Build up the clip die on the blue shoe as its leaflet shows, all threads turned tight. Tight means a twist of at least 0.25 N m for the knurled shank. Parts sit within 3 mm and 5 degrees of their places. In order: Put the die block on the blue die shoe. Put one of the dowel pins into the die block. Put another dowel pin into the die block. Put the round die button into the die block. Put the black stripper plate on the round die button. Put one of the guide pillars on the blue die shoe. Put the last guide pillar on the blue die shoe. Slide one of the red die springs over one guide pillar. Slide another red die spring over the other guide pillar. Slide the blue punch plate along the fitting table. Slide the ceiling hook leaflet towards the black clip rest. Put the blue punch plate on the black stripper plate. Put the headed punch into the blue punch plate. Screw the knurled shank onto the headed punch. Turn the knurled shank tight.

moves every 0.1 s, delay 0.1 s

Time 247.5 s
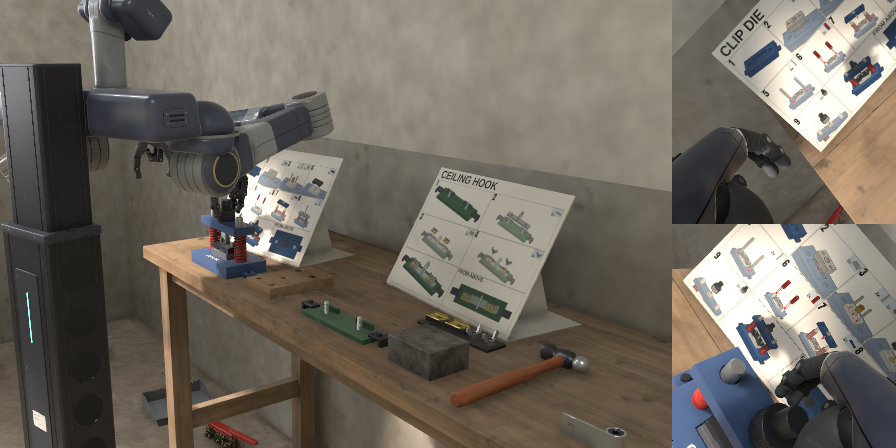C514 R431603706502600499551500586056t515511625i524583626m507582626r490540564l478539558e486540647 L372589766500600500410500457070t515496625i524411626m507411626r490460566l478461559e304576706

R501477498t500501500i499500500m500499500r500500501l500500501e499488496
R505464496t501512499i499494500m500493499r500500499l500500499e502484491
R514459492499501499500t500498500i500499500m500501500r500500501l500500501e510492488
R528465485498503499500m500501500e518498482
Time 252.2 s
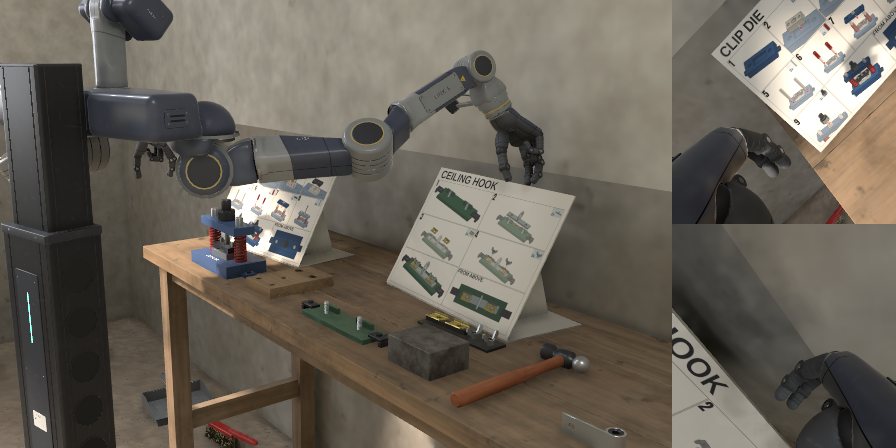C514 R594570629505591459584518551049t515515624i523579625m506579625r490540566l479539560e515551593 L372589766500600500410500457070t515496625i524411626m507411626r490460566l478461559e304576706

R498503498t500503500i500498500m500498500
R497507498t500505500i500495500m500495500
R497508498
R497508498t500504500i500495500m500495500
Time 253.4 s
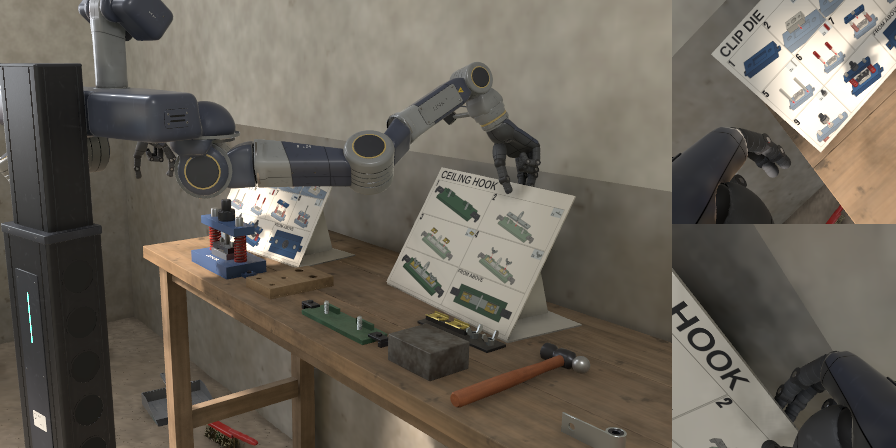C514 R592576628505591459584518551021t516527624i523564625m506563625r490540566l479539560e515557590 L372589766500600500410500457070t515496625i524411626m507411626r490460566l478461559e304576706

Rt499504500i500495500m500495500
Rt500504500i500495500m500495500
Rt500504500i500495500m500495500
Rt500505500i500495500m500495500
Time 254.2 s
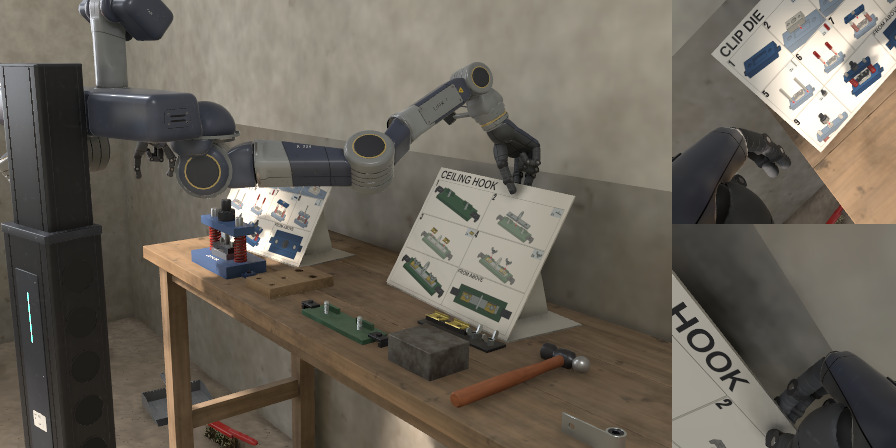C514 R592576628505591459584518551002t515537625i524553626m506555626r490540566l479539560e515557590 L372589766500600500410500457070t515496625i524411626m507411626r490460566l478461559e304576706

R494500506t500505498i499495498m500497498r500500499l500500499
R489500513500499500500t501509496i498492497m499494497r500500497l501500497
R485500518t502513494i497490496m499492496
R484500519500498500500i498492497m499493497r500500497l501501497
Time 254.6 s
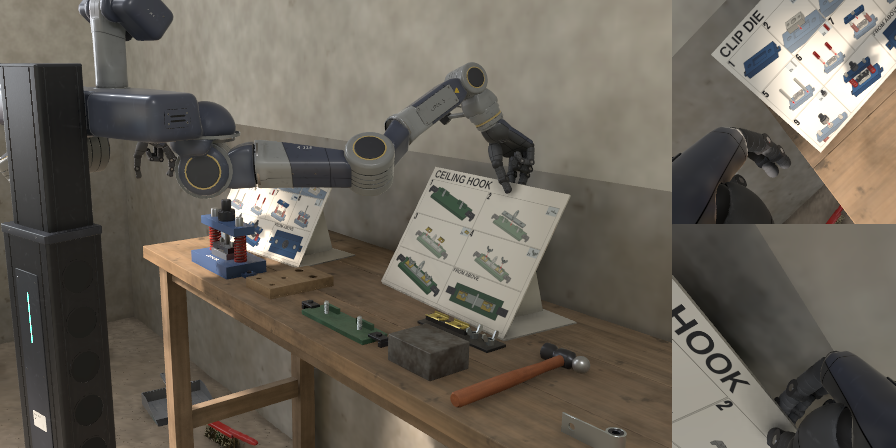C514 R590576632506591459584518552000t514538624i524551626m506554625r490540564l479539558e515558591 L372589766500600500410500457070t515496625i524411626m507411626r490460566l478461559e304576706

R485499519t503514495r500500497l501500497
R485499519500499500500r500500497l500500498
R485499519500498500500r500500497l500500498
R484499519
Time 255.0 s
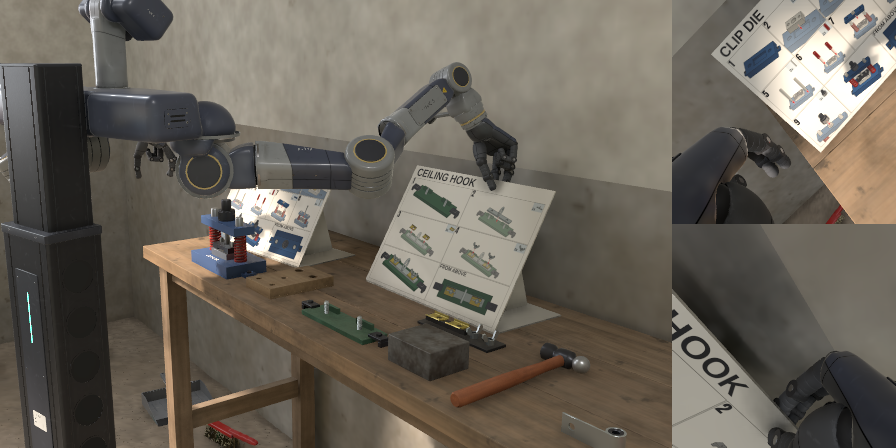C514 R583576640507591459583518553000t514538624i524551625m506554625r490540561l479539555e515559593 L372589766500600500410500457070t515496625i524411626m507411626r490460566l478461559e304576706

R484499519501499500500r500501497l500501498e500499508
R485499519501499500500
R485499518500498500500
R485499518t504513495r500501498l500501498
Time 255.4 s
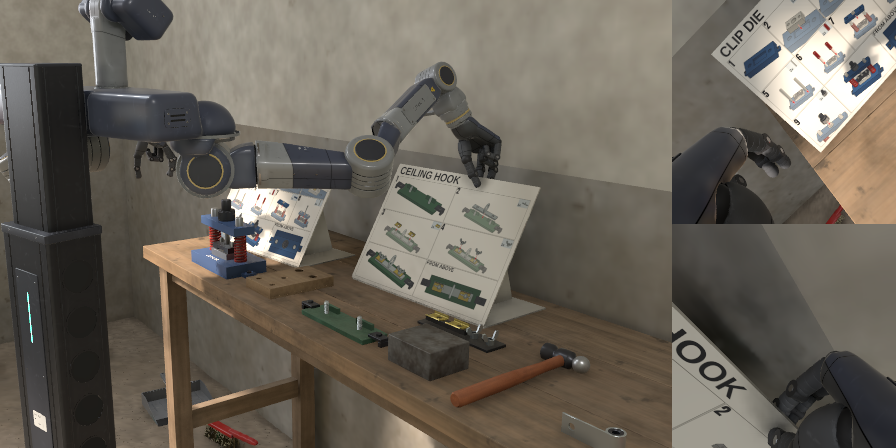C514 R577576649508591460581518556000t514538624i524550625m506554625r490541558l479540553e515560596 L372589766500600500410500457070t515496625i524411626m507411626r490460566l478461559e304576706

R487499515
R490499512500499500500
R494499506r499502499l500501500
hold
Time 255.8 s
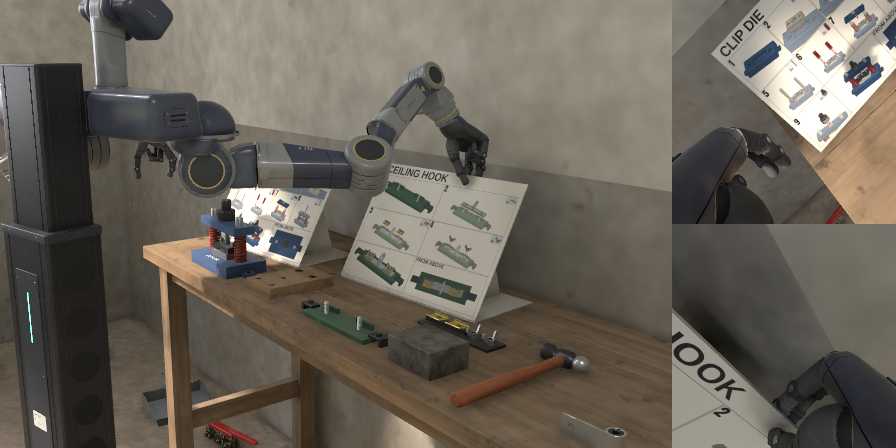C514 R572576656509591459580518557000t514538624i524550625m506554625r490541556l478541551e514560600 L372589766500600500410500457070t515496625i524411626m507411626r490460566l478461559e304576706

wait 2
Rt502507498i499497499m500497499
Rt499500500i500499500m500499500
Rt500498500i500501500m500501500
Rt500497500i500503500m500503500
Rt500497500i501507501m500504500
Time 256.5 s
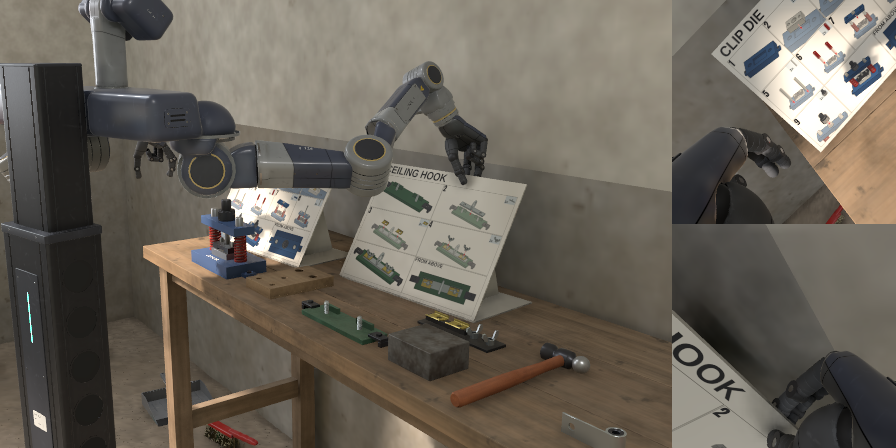C514 R572576656508591460580518557002t514536624i524551626m506555626r490543556l478542551e514560601 L372589766500600500410500457070t515496625i524411626m507411626r490460566l478461559e304576706

Rt501493500i500512499m500508499r500499502l500499501
Rt501485501i500517500m500515500r501497503l501497503
Rt501482500i500518499m500518500r500499505l500499503
Rt500488500i499514500r500499504l501499505
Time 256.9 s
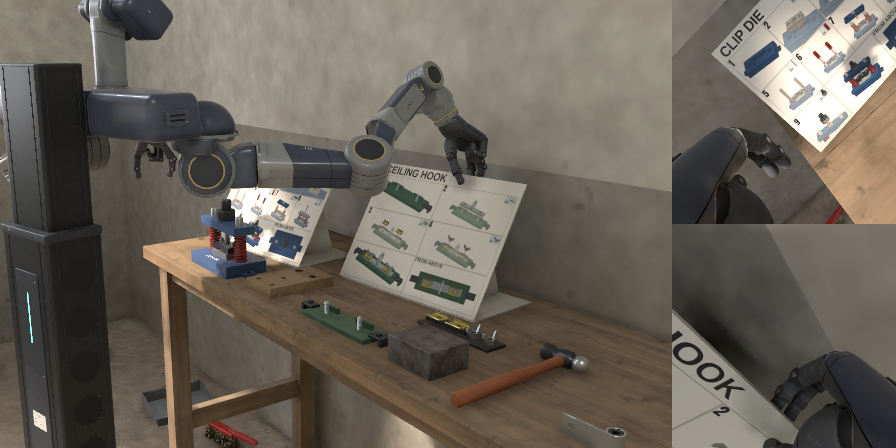C514 R572576656508591460580518557028t515525624i525567626m506568625r490541558l478540553e514560601 L372589766500600500410500457070t515496625i524411626m507411626r490460566l478461559e304576706

Ri499507500
Rt500499500r500500502l500500503
Rr500500502l500500502
Rr500500502
Rr500500502
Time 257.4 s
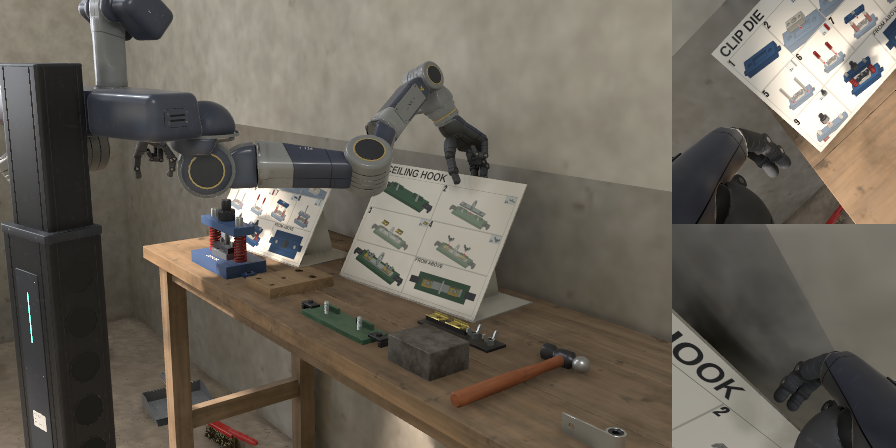C514 R572576656508591460580518557046t515517624i524577626m506577625r490540563l478540558e514560601 L372589766500600500410500457070t515496625i524411626m507411626r490460566l478461559e304576706

R501497500r500500502l501500501
R502491501r500500502
R503487502l500499501
R503486502
R501481502502499500500
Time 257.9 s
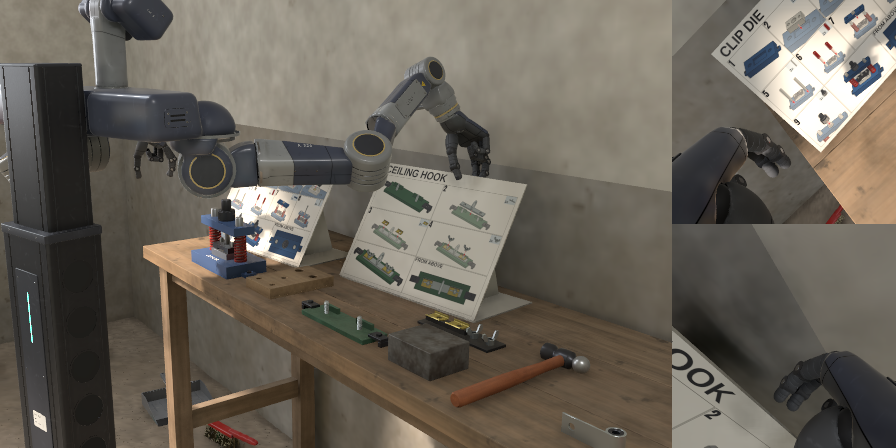C514 R573573657508591460580518557046t515517624i524577626m506577625r490540566l479539559e514557603 L372589766500600500410500457070t515496625i524411626m507411626r490460566l478461559e304576706

R498472502504498500500
R487472496506497501500
R471481488507496501500e504502477
R461490482508496501500
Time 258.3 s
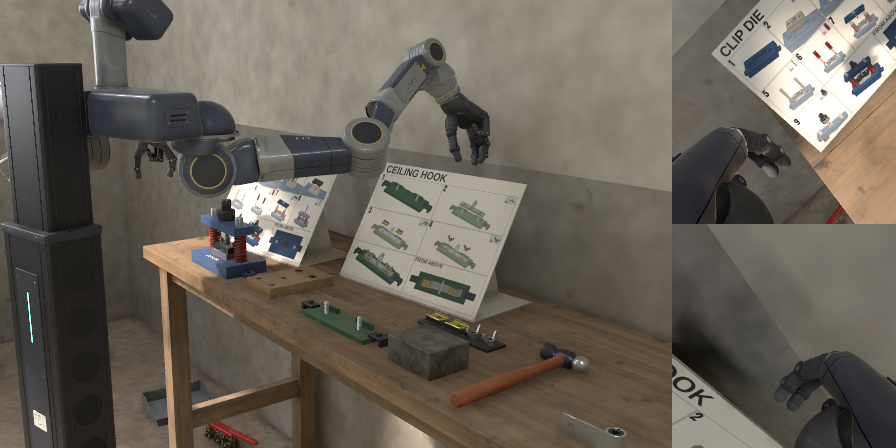C514 R571563658509593465579515560046t515517624i524577626m506577625r490540566l478539560e514552603 L372589766500600500410500457070t515496625i524411626m507411626r490460566l478461559e304576706

R457496480509496502500
R457498480509495502500e501519468
R458499480509495502500e498509461 Le501501501
R457499480509496503500e496499457
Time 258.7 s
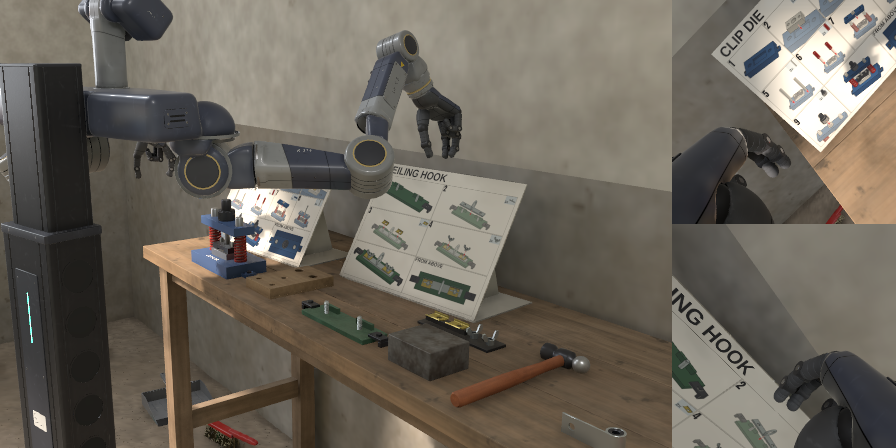C514 R553560650510597478574508567046t515517624i524577626m506577625r490540566l478539560e515560588 L372589766500600500410500457070t515496625i524411626m507411626r490460566l478461559e304576706

R456499480508496503500e493495455
R460500482507496503500e490493459
R467499485505497503500e489489464
R477500490503498503500e492492477
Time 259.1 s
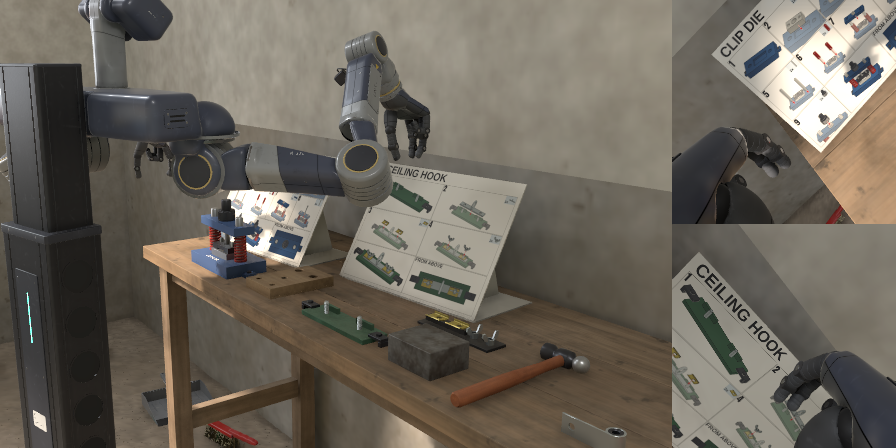C514 R535559643508599491569501572046t515517624i524577626m506577625r490540566l478539560e512559569 L372589766500600500410500457070t515496625i524411626m507411626r490460566l478461559e304576706

R489500495502499502500e496497490
hold
hold
R500500499
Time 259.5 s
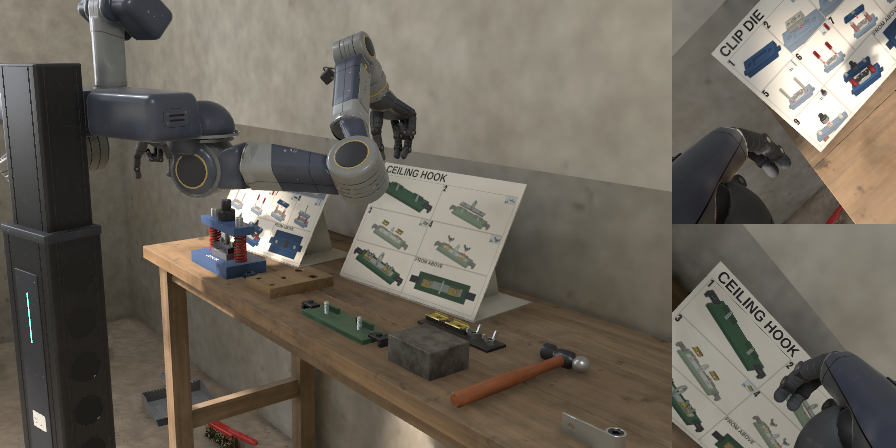C514 R529559640507600494568500573046t515517624i524577626m506577625r490540566l478539560e510557563 L372589766500600500410500457070t515496625i524411626m507411626r490460566l478461559e304576706

hold
hold
hold
hold
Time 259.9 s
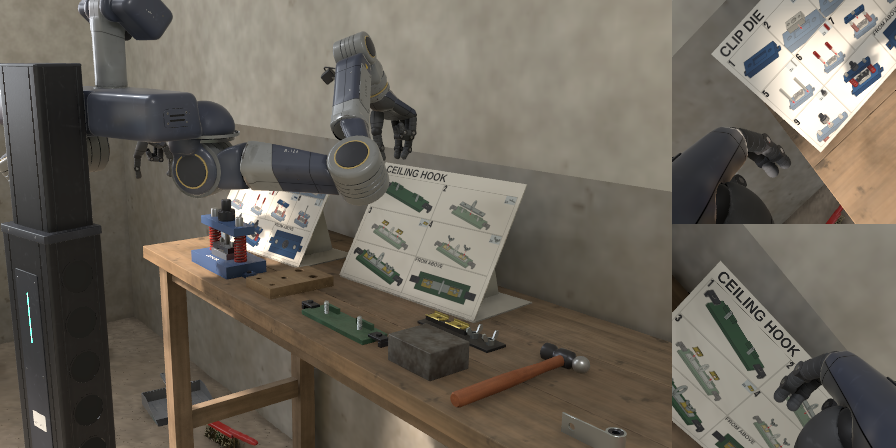C514 R529560640506600494568500573046t515517624i524577626m506577625r490540566l478539560e510557563 L372589766500600500410500457070t515496625i524411626m507411626r490460566l478461559e304576706

hold
hold
hold
hold
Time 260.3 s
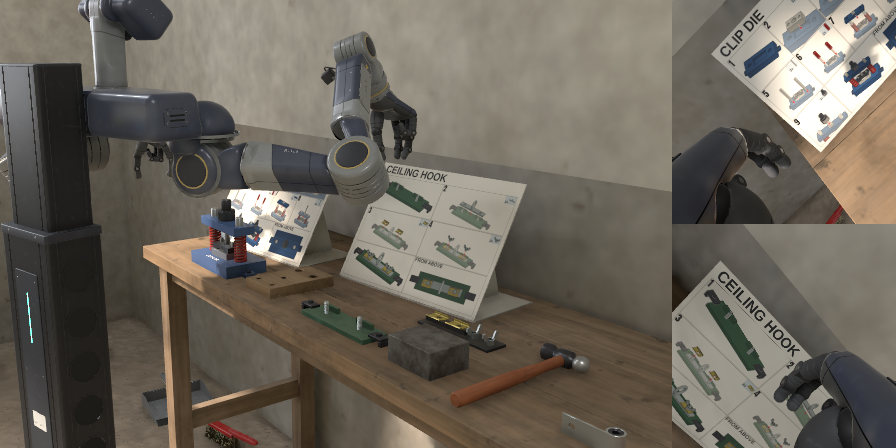C514 R529560640506600494568500573046t515517624i524577626m506577625r490540566l478539560e510557563 L372589766500600500410500457070t515496625i524411626m507411626r490460566l478461559e304576706

done
